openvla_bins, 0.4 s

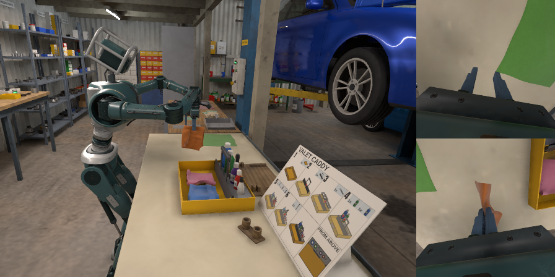R -83 -59 1456, -4 95 31, 17 31 -94, 4. L -126 -99 1710, -5 95 31, 99 -1 17, 36. Base. Camera 588, 4 -95 -31

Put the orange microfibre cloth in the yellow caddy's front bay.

133 129 94 128 128 128 12 128 128 128 128 128 128 84 128 128 128
